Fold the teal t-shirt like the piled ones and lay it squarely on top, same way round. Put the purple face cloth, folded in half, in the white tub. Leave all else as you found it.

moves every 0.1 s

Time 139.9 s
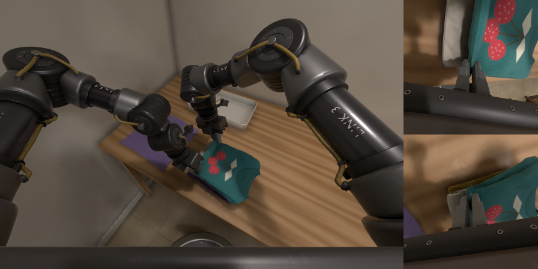C552 R516640348529595485579467448007e538540326 L496640318538592503578469445007e415552328 E500552

R491505505e491504498 L491505506500501499500e489501497
R492504505500500499500e484507495 L492504505e489501497
R492504505e484508495 L492504505499500499500
R493504504e487508495 L494503504
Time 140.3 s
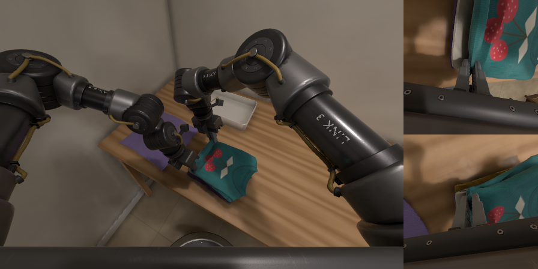C552 R513641350530594484578466448007e531542324 L493641320540592502577468445007e410552327 E500552

R495503503e490506497 L495503504
R496502502 L497502502
R498501501500500500500
R500502500
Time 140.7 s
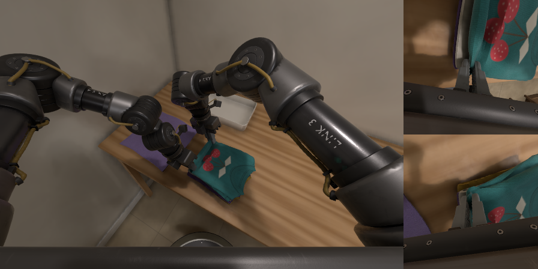C552 R511643351530594484578466448007e528546323 L492643321540592502577467445007e408554327 E500552

hold
hold
R500500501 L499499501
R500498502 L498498502
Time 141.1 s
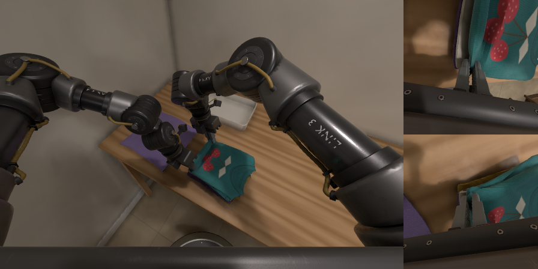C552 R511643351530594484578466448007e528546323 L492643321540592502577467445007e408554327 E500552

R498498503 L497497503
R497498503500500501500 L496497503
R496499502 L496499502
R497500502499500500511 L497500501500500500512
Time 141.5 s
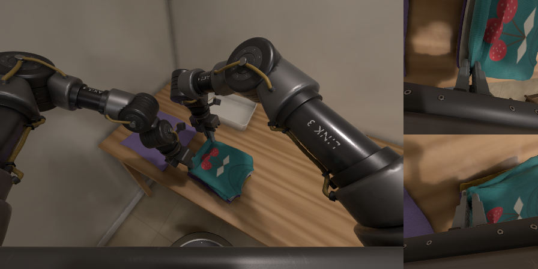C552 R510642352530594484579466448007e527545323 L490642322540592502577468445007e406553326 E500552

R498500501 L498500501
R499499501500500500521 L499499501501500501524
R498497501501500501500 L499497501
R498496501501500502506 L499495501501500502506
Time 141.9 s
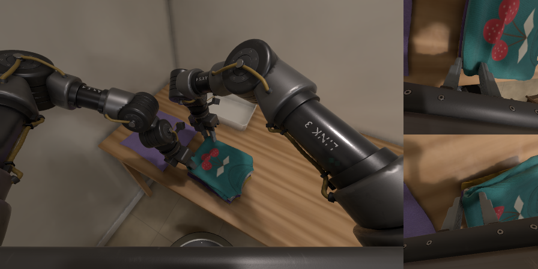C552 R509641353529594484579467448036e526546322 L489641322539592503578469445036e406552326 E500552

R498493502501500502500 L498493501501500502500
R498491502502500502500 L498491501501500502500
R498489502502500503500 L497489502501500503500
R497486502502500504500 L497486502502500504500
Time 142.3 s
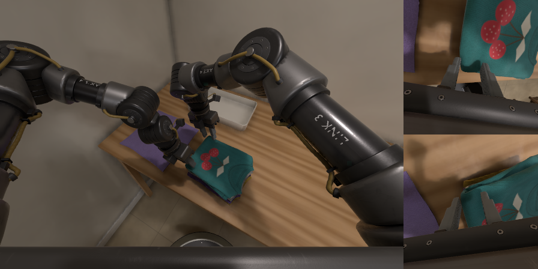C552 R509637353525596486580471448036e530542323 L488637323535594504579473445036e408548326 E500552

R498483502502500505500 L497483502503499505500
R497481501503500506500 L498481502503499506500
R498480501504500506500 L498480501503499506500
R498479501503500506500 L498480501503499506500
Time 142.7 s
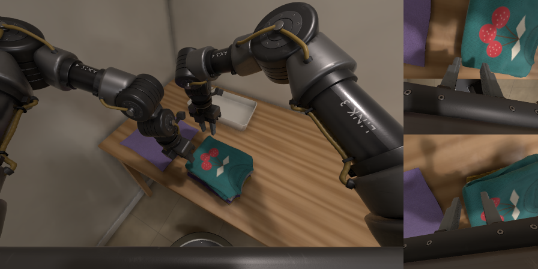C552 R507629354517598491582480447036e537534325 L487629324527596509581482445036e412539327 E500552

R499482501502500506500 L498482501503499506500
R499485501502500505500 L499485501503500505500
R499491500 L500492500
hold
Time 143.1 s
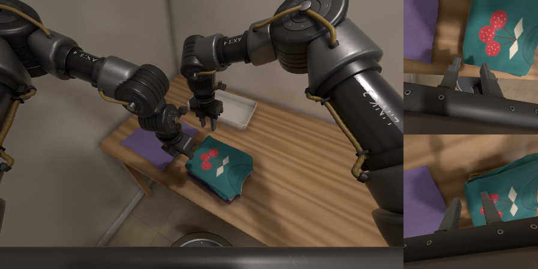C552 R507624355512599493583486446036e544529326 L487624324522597512582488445036e417531327 E500552

L499500500
hold
L499500501
R501500500 L495499503500499501500
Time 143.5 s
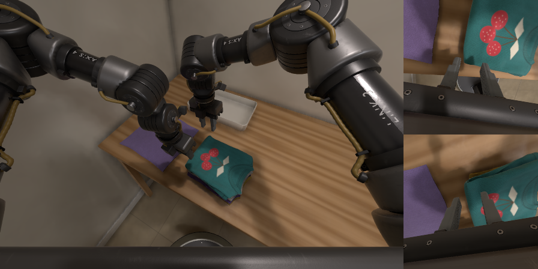C552 R507624354512599493583486446036e544529326 L486624324522597512582488445036e417531327 E500552

R501499501501500501503 L489499506499497502503e495493496
L485498508499497502500e491493495
R500499501500499501504 L484498509500497502504
R500498502500498501500 L484498510500496502500
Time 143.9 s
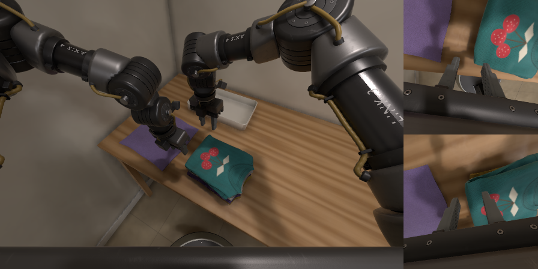C552 R507623355511599494584488447040e545528326 L480622328518598512585490449040e413528325 E500552

R501499502501498501500 L483500511500496502500
R500499501501498501500 L483500511500496502500
R500499501500497501500 L482499512500495503503
R499499501500496502500 L481499513500494503500
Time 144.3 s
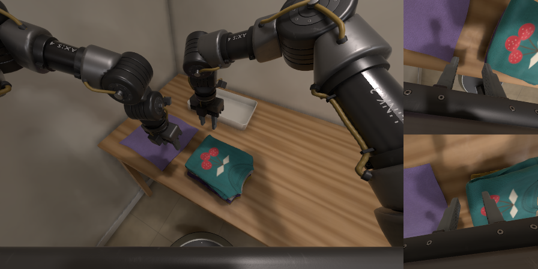C552 R507622356509599495586489450040e546527326 L473622333514598513589493455043e409527323 E500552

R499500501501496502504 L480499514500493503500
R499500501501496502500 L481500514500493502500
R499500501500495502505e501495499 L481500514500493502500
R498499501500494502500 L479500515500492503500
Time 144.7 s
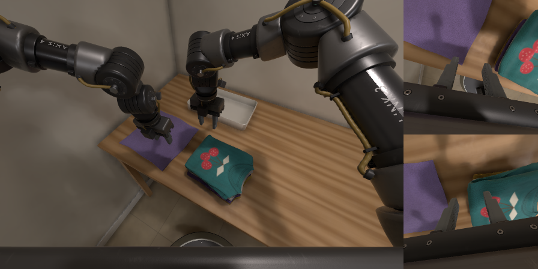C552 R506622356507600496590492456045e548526326 L464622339510599514593496464043e404527322 E500552

R498499501501494502500 L479499515500492503503
R498500501501494502500 L480499515500491503500
R498500501501494502500 L480500516500491503500
R497500501501493502500 L479501518500490503500
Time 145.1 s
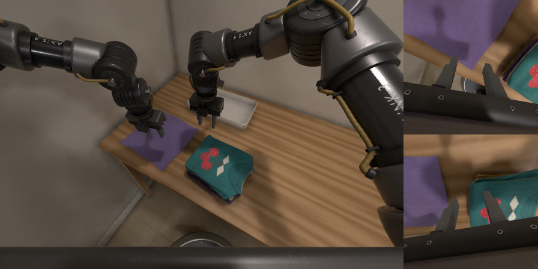C552 R505622356504600498593495464045e548525326 L455622346503599515597500477046e401527321 E500552

R495500501501491502500 L479502519501488503500e497500499
R493501502501489502500 L479503521501487502500e498499499
R491501502501488503500 L479503522500486502500
R490501503501486503500 L479504523500484503500
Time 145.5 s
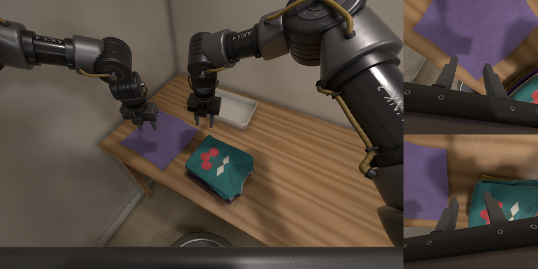C552 R502623357501600500598499480045e548525326 L446623355497599515600503497046e399527320 E500552

R488501503502485503500 L479506524501483503500
R487502502502484503500 L480507526501482503500
R486502502502483503500 L481507526501482502500
R485502502502483503500 L482508524502483502500
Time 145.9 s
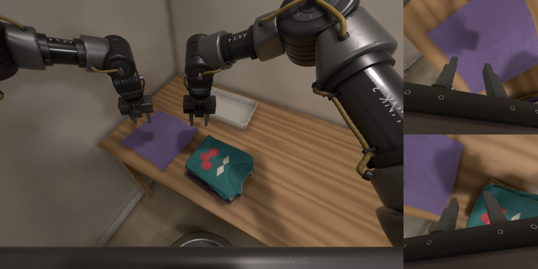C552 R496624358496600502600504505045e546525325 L438626365490599514597507523046e402531322 E500552

R485502502502483502500e495508501 L482509524503483503500
R485503502502483502500e495508501 L484509522503483503500
R485504501502483502500 L487509521502484502500
R486504501503484502500e494505500 L489508519503485502500
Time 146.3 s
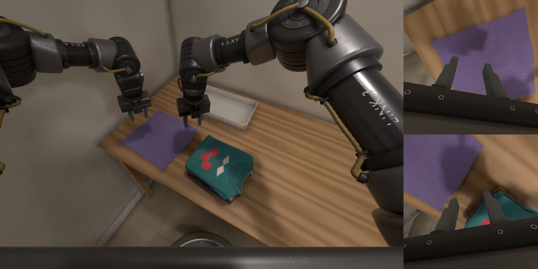C552 R490625359493600504595506530045e543527325 L431631375483598514589509546046e406535324 E500552

R486503501503484502500e496508501 L489508516503486502500
R486504500503485502500 L490508514503487502500
R487507499503486501500 L492509512503488501500
R486509499503485501500e491510500 L494510512503489501500
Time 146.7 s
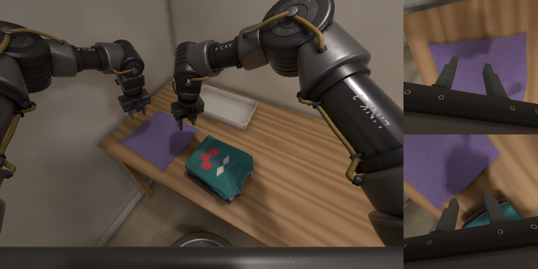C552 R484628359490599506586506550045e540530325 L427634381479597514578508562046e410540326 E500552

R485511499502485501500e493515501 L493511511503489502500
R485513498502486501500 L494511510503490502500
R486515498503486501500 L495511509503491501500
R487515498503487501500e492515500 L496511508503491501500
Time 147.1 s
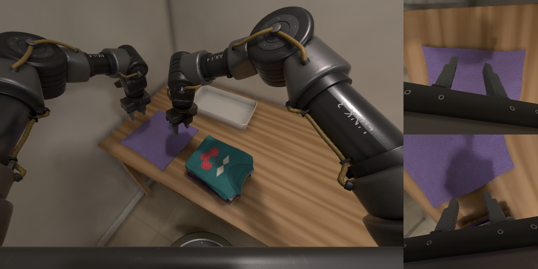C552 R478633358487599507574505568045e536535325 L425639385475596514568507573046e414545328 E500552

R487515497503488501500e494520501 L496510507503492501500
R489515497502489501500e495522501 L497510506503493501500
R492515499502491500500 L497510505503494501500
R494514499502493500500 L498511504502495501500
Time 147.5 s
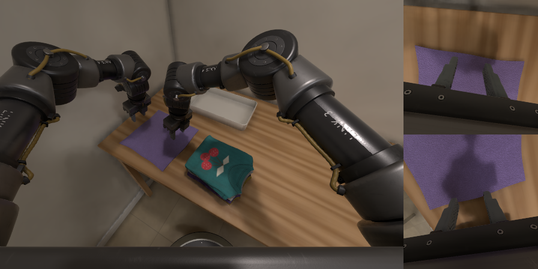C552 R474640358485599508563503578045e533544325 L423644387472595515560505580046e417550329 E500552

R496514498502494500500e499513501 L498510503502496500500
R497513498501495501500e501514501 L499509502501497500500
R498513499501496501500e501513501 L499508502501497500500
R498512500501497500500e498512500 L499508502501497500500
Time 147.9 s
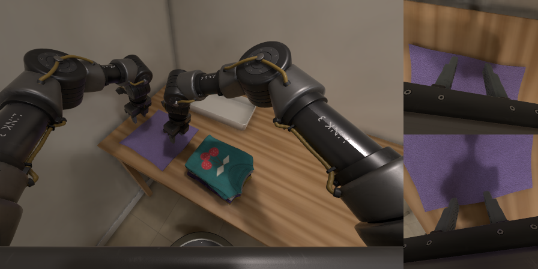C552 R472645357484598509557502582045e533549325 L423647388471594515556504583046e420554329 E500552

R498512500501497500500e497510499 L499508501501497500500
R498512499 L499508500501498500500
R499510500501498501500 L499506501
R500510499 L499507500501499501500
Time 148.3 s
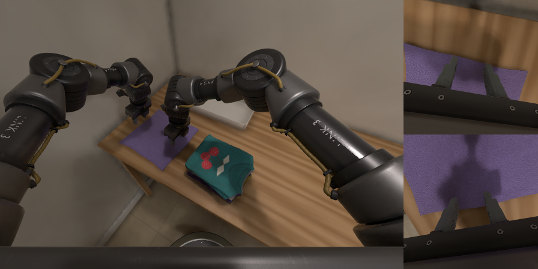C552 R472649357483598509554501584045e532552325 L422650389471594516554503584046e420556329 E500552

R501510500500499500500 L500506500
R500506500
L500501500
hold
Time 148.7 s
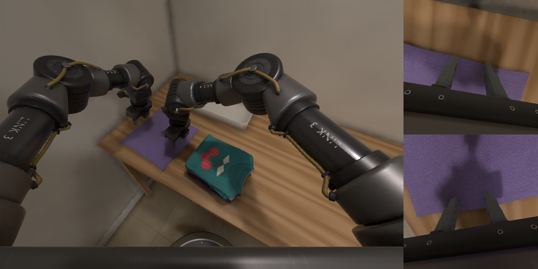C552 R472652357483598509554502584045e532554324 L422651389470594516553503585046e421557329 E500552

hold
hold
R500500500
R503503498 L502503498
R508509496 L506509496
